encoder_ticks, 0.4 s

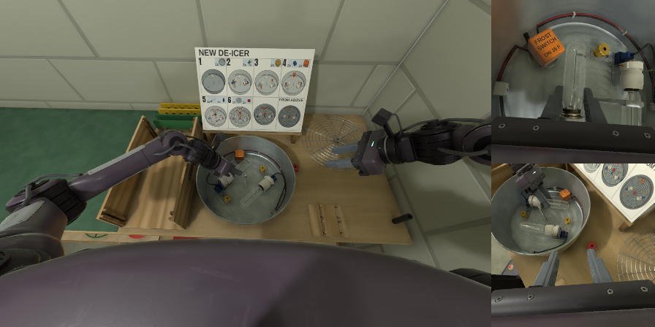R joints 108 97 -111 130 -52 13 -113, 411 -241 250, 32 56 -76, 87 -50 0, 43. L joints 39 42 -63 94 -51 -11 -101, 472 51 43, 14 -57 -81, -66 -66 35, 31. Torso joints 851. Base. Camera 123 0 686, 51 2 -86, 3 -100 0
3274,3148,782,3526,1457,2200,758,43,2497,2525,1330,3116,1462,1920,894,31,851,0,0,2048

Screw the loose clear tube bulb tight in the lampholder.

3274,3147,782,3527,1457,2199,759,43,2498,2527,1329,3119,1462,1917,894,46,851,0,0,2048
